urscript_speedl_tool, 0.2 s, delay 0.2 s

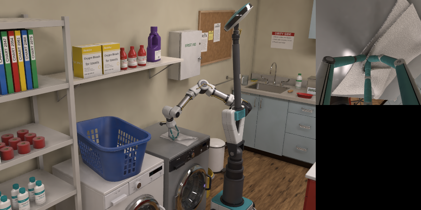R 150 1095 2603, 21 93 30, 54 -37 76, 1, tips 0 -12 198, 4 2 199, -4 1 199. Base. Camera 1971, 0 29 96, 100 -1 0

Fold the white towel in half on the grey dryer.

speedl(in_tool([0.000, 0.000, 0.000, 0.00, 0.00, 0.00]), a=5)
rq_move(245)
set_thumb([0.000, 0.000, 0.000])
set_index([0.000, 0.000, 0.000])
set_middle([0.000, 0.000, 0.000])
set_base([0.000, 0.000, 0.00])
